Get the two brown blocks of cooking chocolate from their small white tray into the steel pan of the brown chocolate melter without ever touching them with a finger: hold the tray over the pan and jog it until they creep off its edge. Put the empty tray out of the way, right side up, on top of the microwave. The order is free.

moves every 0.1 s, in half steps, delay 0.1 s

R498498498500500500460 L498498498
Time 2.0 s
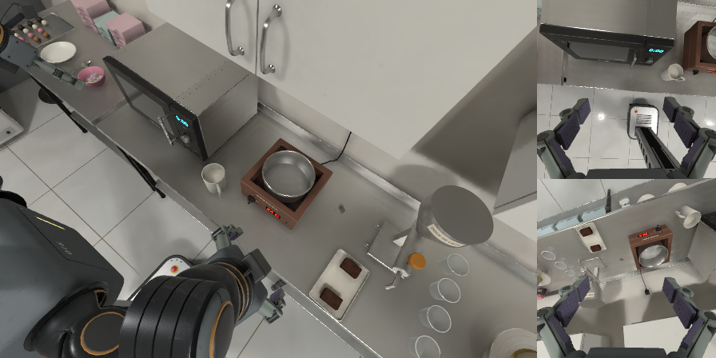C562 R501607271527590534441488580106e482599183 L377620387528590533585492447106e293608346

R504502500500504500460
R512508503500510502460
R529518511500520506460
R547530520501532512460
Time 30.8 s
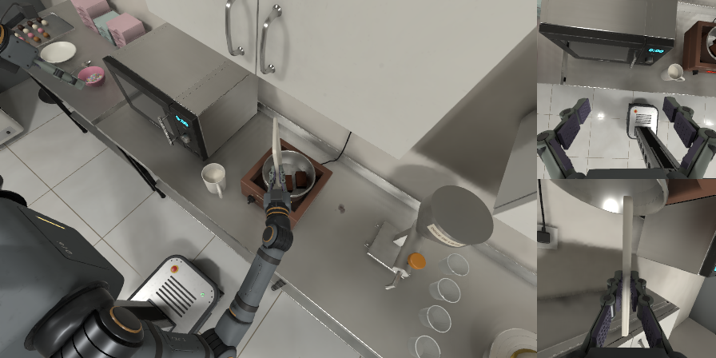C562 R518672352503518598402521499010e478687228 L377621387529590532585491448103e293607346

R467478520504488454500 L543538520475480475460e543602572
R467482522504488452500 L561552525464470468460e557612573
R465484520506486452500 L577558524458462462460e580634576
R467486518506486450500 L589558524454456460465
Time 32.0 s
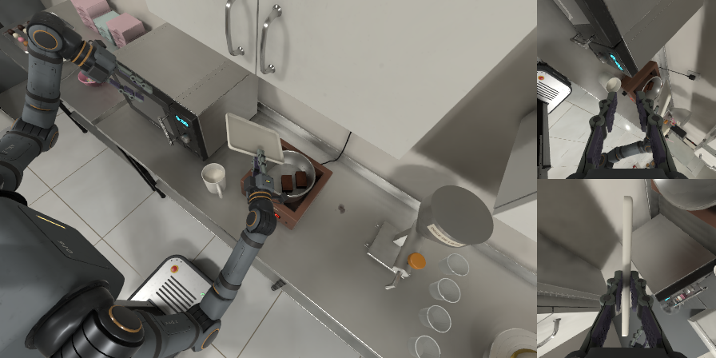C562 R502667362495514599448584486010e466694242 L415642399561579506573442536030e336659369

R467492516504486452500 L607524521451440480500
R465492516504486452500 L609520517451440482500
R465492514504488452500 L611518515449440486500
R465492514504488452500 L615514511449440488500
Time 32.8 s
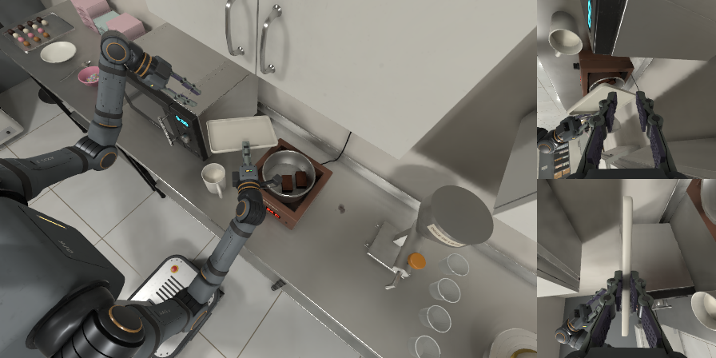C562 R492665368490515598500599485010e456695253 L451649404568573505521473594030e377669360

R484494505503494480500 L618516493450440498500
L610520491456444500500
L596522490462450500500
L574520491472462499500
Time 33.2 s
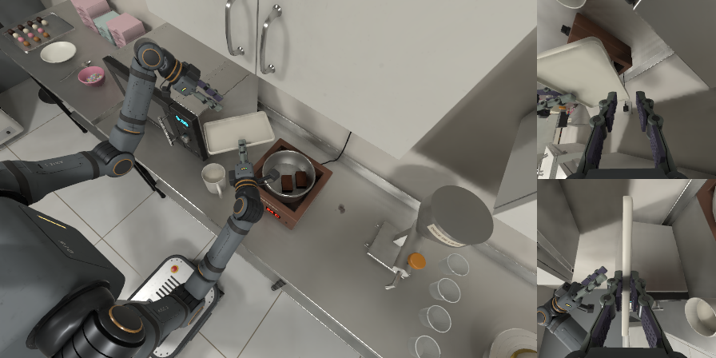C562 R490665369488515598511599487010e453695255 L469652403567574506490501600030e393665353

L552514492480472499500
L528508495
hold
L500500500498496500500
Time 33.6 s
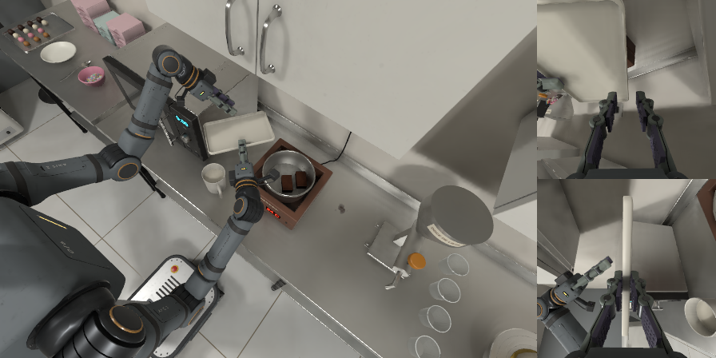C562 R490664369488515598511598487010e453695255 L478655402565575507476512596030e400663349

L498498500500498500500
hold
hold
L498506498500500502500
L500514496
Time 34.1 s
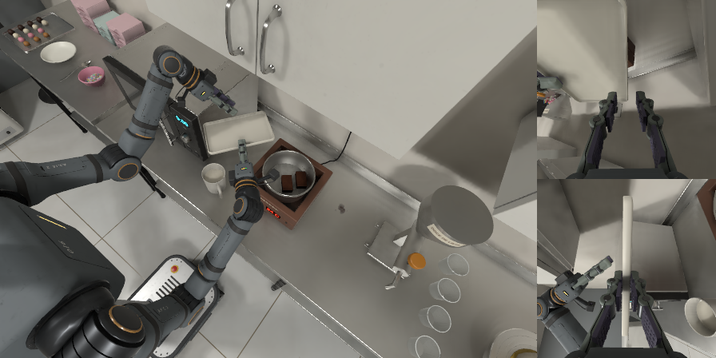C562 R490664369488515598511598487010e453695255 L478655402565575508474512596030e400663349

L502524496500500504500
L502528494500500504500
L502528494500500504500
L500526494
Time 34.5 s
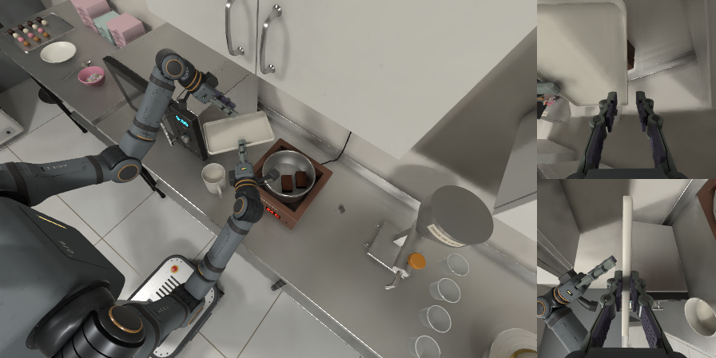C562 R490664369488515598511598487010e453695255 L479658402564577508474512596030e400664348

L500524496
L500520496
L500514496
L498506498
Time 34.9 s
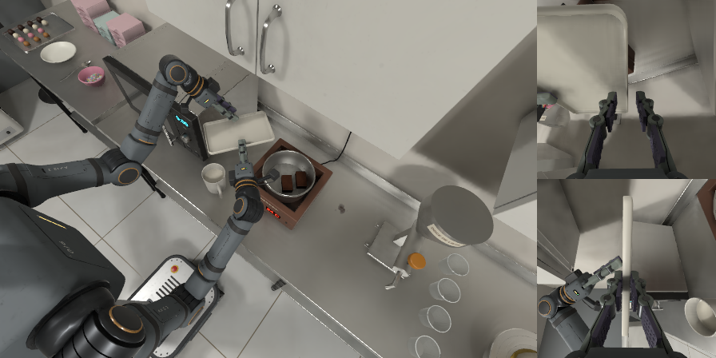C562 R490664369488515598511598487010e453695255 L479663401563577508474512596030e400665346

hold
hold
L498498498500500500470
hold
hold
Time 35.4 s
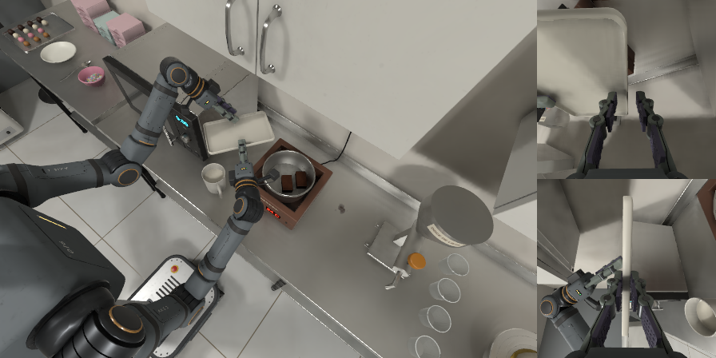C562 R490664369488515598511598487010e453695255 L479664401563577508474512596030e400666346

hold
hold
hold
hold
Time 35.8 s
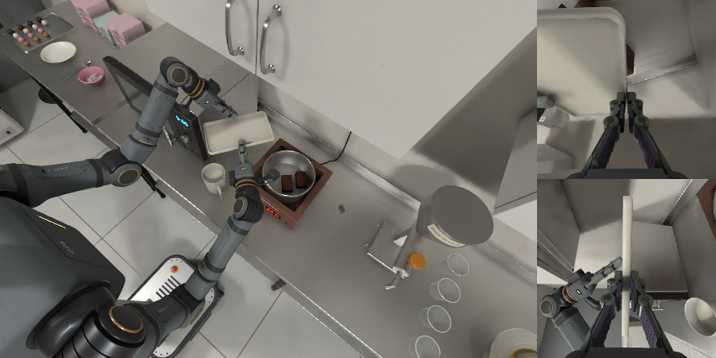C562 R490664369488515598511598487010e454695255 L479664402563577508474512596002e400666346

hold
hold
hold
R498498500500500498518
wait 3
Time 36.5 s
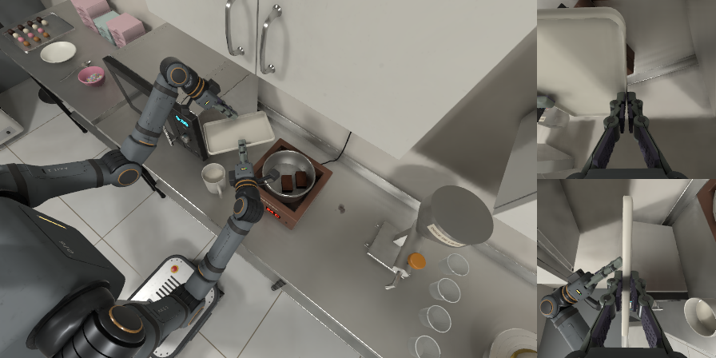C562 R490664369488515598512598487013e454695255 L479664401563577508474512596002e400666346

R498498498
hold
R500498490
R501498480
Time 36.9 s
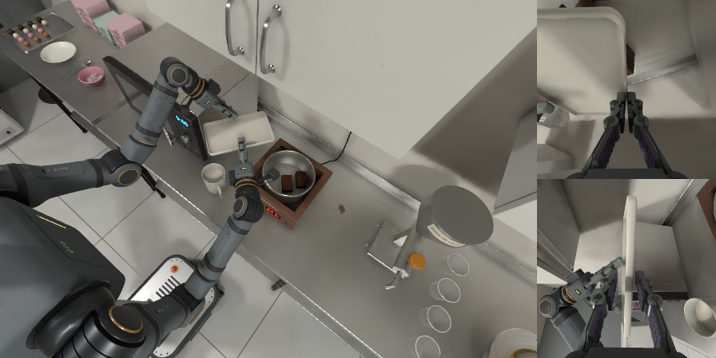C562 R490664369488515598512598487029e453695256 L479664401563577508474512596002e400666346

R506496460500500500506
R511494439
R526490417500500500540 L494494500500498500500
R543484400500500500537 L488486507500494500500
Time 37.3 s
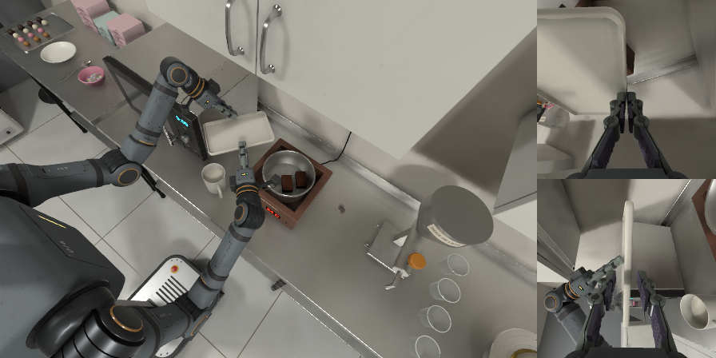C562 R491664364488515598512598487034e457696249 L479664402563577508474512596002e400666346

R553480395500500500540 L475474521500488502500
R556478401500500500540 L460460540500482502500
R546480418500500500540 L441454559500476504500
R535484440 L419452578502470504500
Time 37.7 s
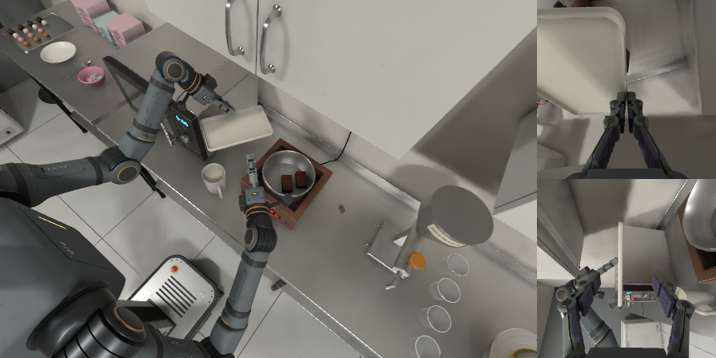C562 R499662347488515598512598486087e476687224 L476660405562578512468511594002e399665348

R520488463 L402460593502466504500
R509492482 L393468601504464504500
L387480601504464504500
L387486601504464504500
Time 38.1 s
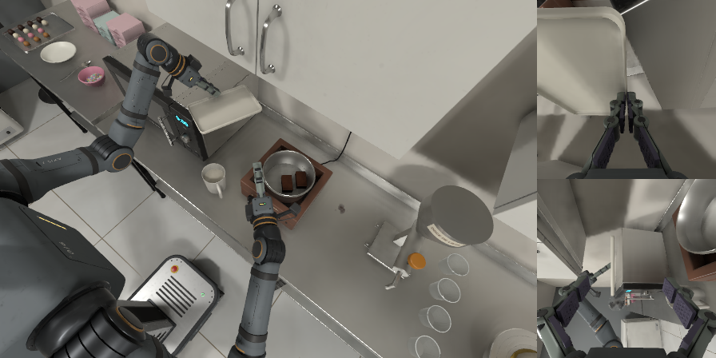C562 R503660341488515598512598486106e488671209 L462654420557579523451509587002e393662356

L387492601504464504500
L389496601504466504500
L391504603504466504500
L397516607504466504500
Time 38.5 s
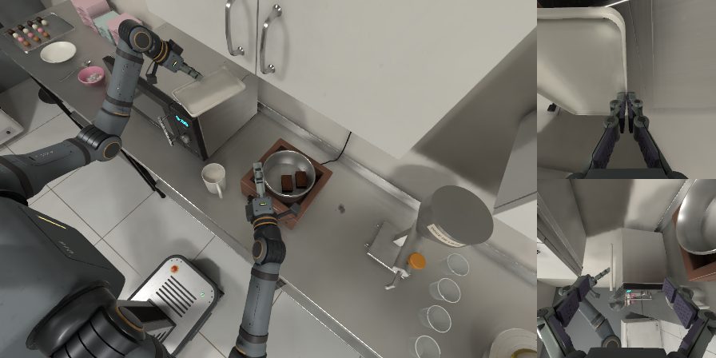C562 R503660341488515598512598486106e489670208 L445653436550580535436507576002e382660364

L411528604502468506500
L428538597502472506500
L448538580502478506500
R500498496 L467534558500484504500
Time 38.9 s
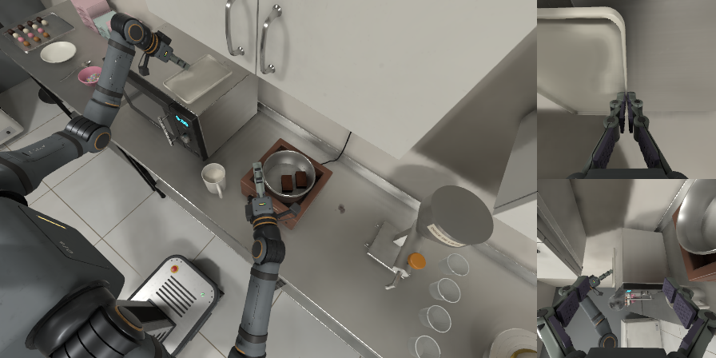C562 R503660341488515598512598486106e489670208 L432657451542580542425504566002e375657369

L480522537
hold
hold
hold
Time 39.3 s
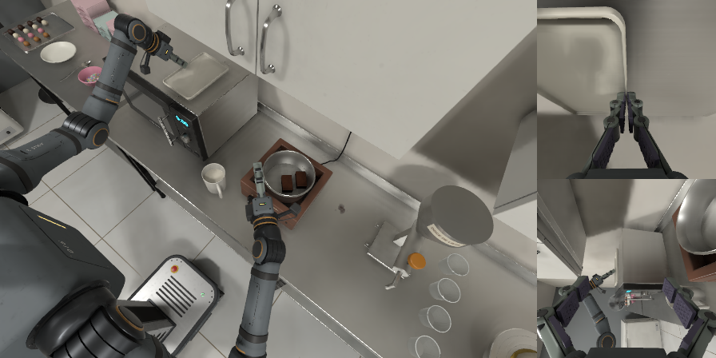C562 R503660341488515598512598486106e489670208 L428662459537581545421503561002e374655370

L498500498
hold
hold
L498500498
L498504496
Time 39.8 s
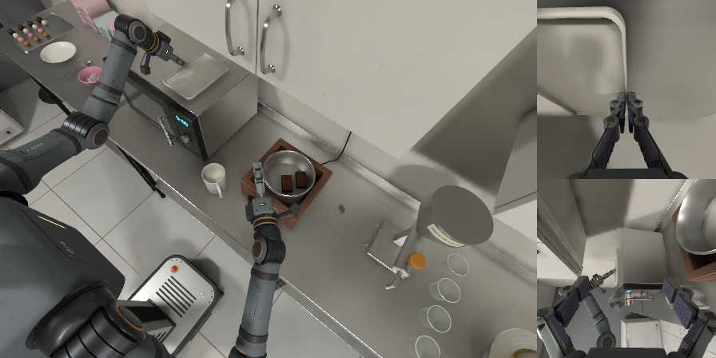C562 R503660341488515598512598486106e489670208 L428662460537581545421503561002e374655370

L498508496
L498510496
L498510498
L498508498
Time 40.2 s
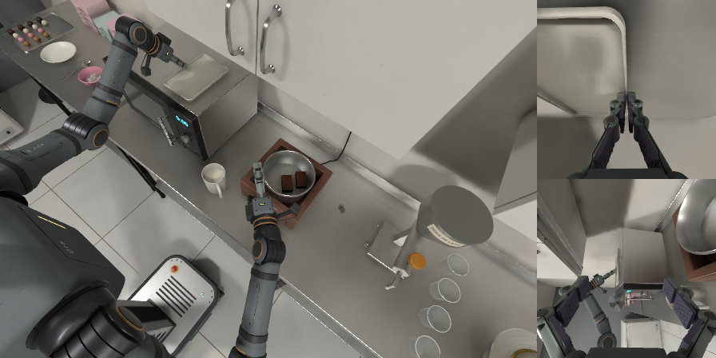C562 R503660341488515598512598486106e489670208 L428664459537581545421503561002e374655370

L498508498
L498506498
L498506498
L498506498
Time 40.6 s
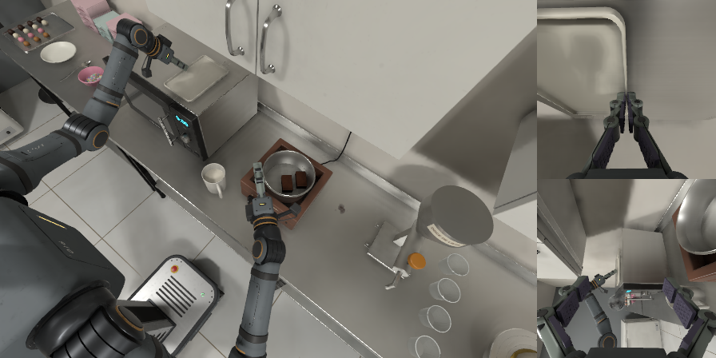C562 R503660341488515598512598486106e489670208 L428665460537581545421503561002e373656370

L498508498
L498498498
hold
hold
hold
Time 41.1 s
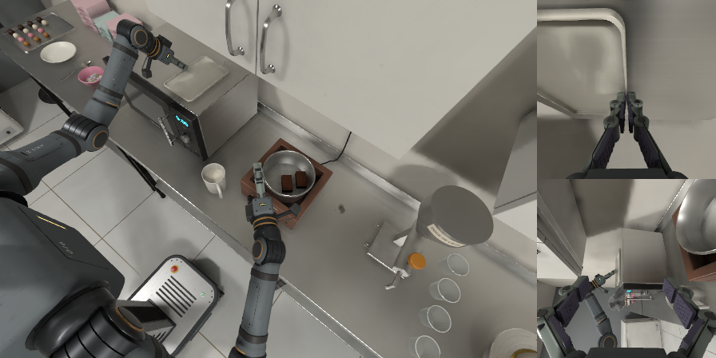C562 R503660340488515598512598486106e489670208 L428666460537581545421503561002e373656369

hold
hold
L498496496
L498494496500498500522
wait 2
L498496498500500500500
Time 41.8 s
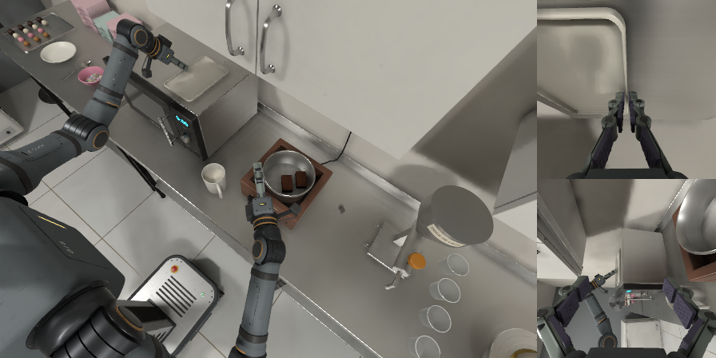C562 R503660341488515598512598486106e489670208 L428665460537581545420503560012e373656369

hold
hold
L498496498
L494488492
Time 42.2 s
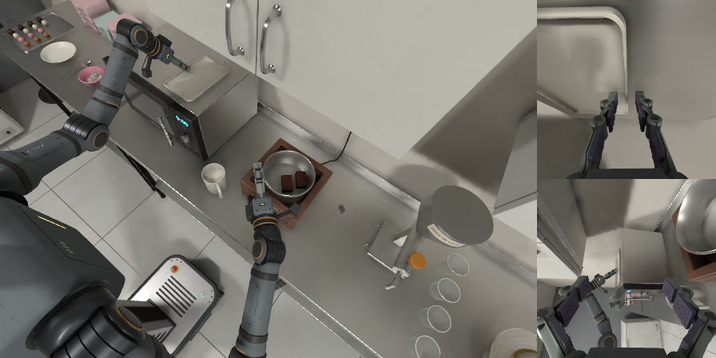C562 R503660341488515598512598486106e489670208 L428665460537581545420503560028e373656369

L489478484500500500508
L484462467
L482452447500500500540
L486450419500500500540
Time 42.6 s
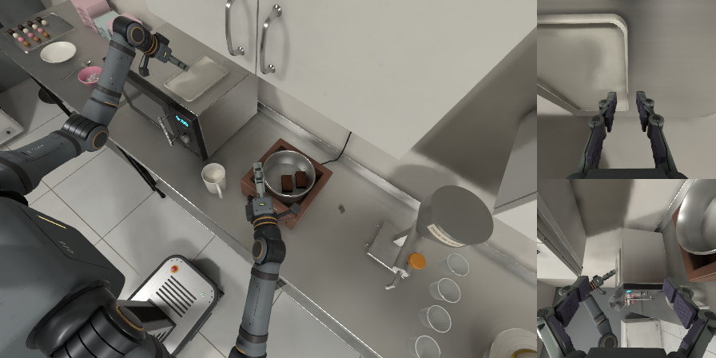C562 R503660341488515598512598486106e489670208 L427661457537581545420503560036e373657369

L493454398500500500540
L501464390500500500540
L505470398498500500537
L504480418
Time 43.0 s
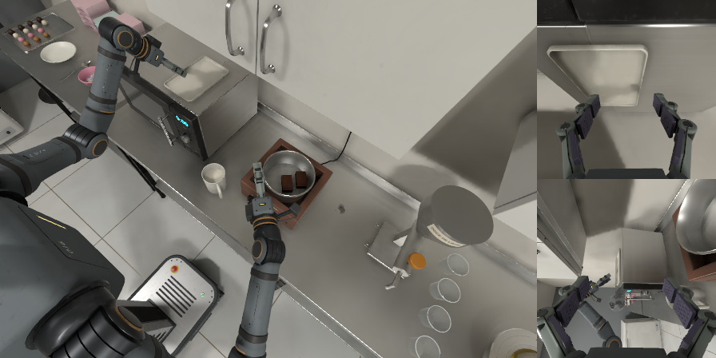C562 R503660341488515598512598486106e489670208 L426655442537580546420502560089e371663367

L503486440
L500492464
hold
hold
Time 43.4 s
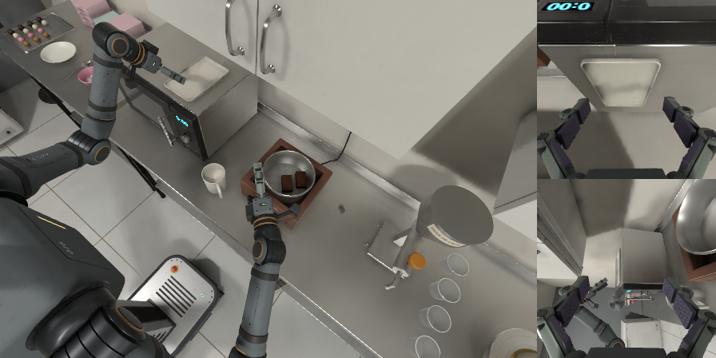C562 R503660340488515598512598486106e489670208 L426653433537581546420503560105e372666364

hold
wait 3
L496496496
hold
hold
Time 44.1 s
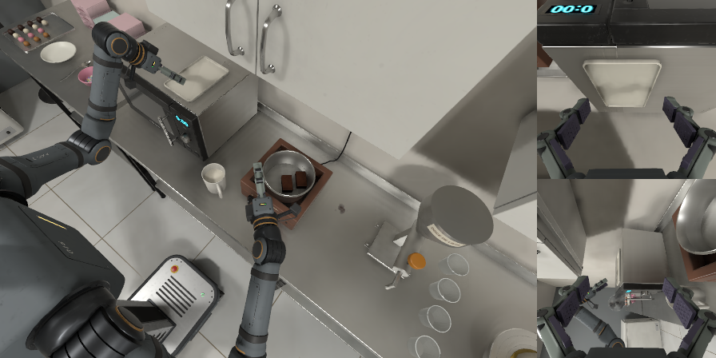C562 R503660341488515598512598486106e489670208 L426652433537581545420503560105e372666364

hold
hold
hold
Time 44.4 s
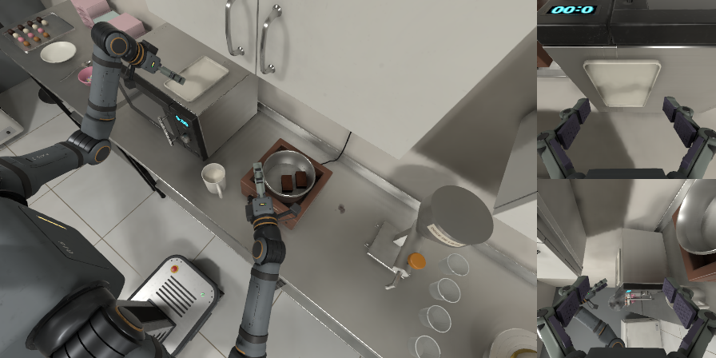C562 R503660341488515598512598486106e489670208 L426652432537581545420503560105e372666364

hold
hold
hold
hold
hold
hold
hold
hold
hold
hold
hold
hold
hold
hold
hold
L498498498
done
